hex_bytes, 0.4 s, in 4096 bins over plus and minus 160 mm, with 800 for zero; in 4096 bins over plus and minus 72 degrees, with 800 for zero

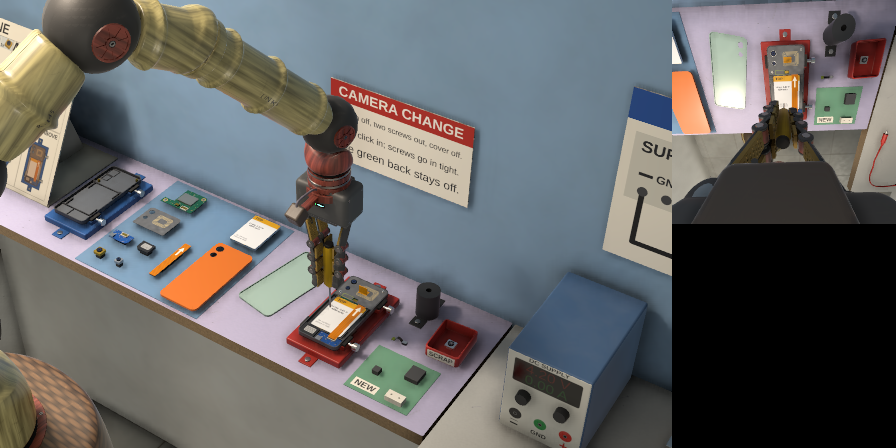R -8 1151 1322, 0 100 0, 83 0 -55, 15. Camera 1280, 0 62 78, 100 0 0

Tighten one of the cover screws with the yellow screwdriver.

8317EF7FC80280072BFFE
